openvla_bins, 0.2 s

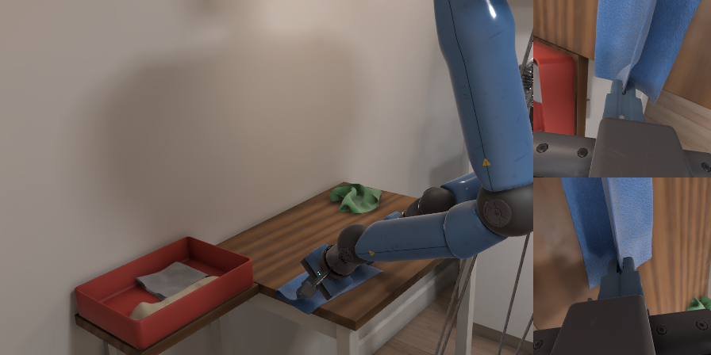R 243 186 1451, -53 57 63, -55 -79 26, 5. L 84 240 1322, -38 52 77, 55 79 -26, 2. Base. Camera 702, -5 -94 -33

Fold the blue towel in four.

133 137 127 132 127 130 0 132 138 127 132 127 131 9 128 128 128
